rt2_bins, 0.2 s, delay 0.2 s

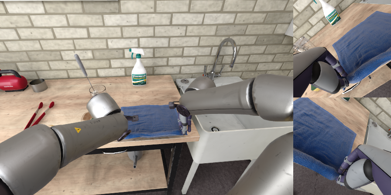R 301 -444 64, -24 16 -96, 76 -59 -28, 1, tips 15 43 137, 23 60 138, 6 61 138, -12 54 134. L 449 -213 66, -6 3 -100, -85 53 7, 0, tips 17 -41 137, 23 -58 139, 5 -56 138, -12 -53 134. Camera 40 -52 560, 65 -48 -58, -59 -80 0

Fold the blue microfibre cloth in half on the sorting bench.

0 149 115 140 127 121 138 255 128 128 128 128 128 128 128 128 128 128 128 128 149 115 140 123 120 128 255 128 128 128 128 128 128 128 128 128 128 128 128
